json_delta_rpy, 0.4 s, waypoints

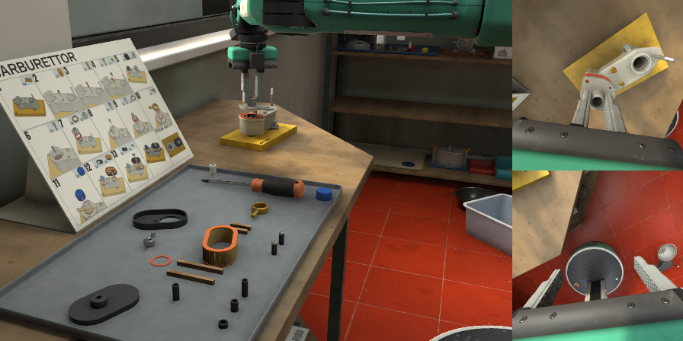R 487 -118 258, 0 0 -100, 0 -100 0, 110. L 727 137 118, 0 1 -100, -57 -82 -1, 21. Base. Camera -62 1171 404, 56 -75 -34, -80 -60 1

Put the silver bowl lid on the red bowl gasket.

{"right": {"position": {"x": 0.0, "y": 0.0, "z": 0.4}}, "left": {"position": {"x": -0.2, "y": 0.1, "z": -3.6}, "rotation": {"roll": 0.0, "pitch": 0.0, "yaw": 0.1}, "grip": 0.00}}
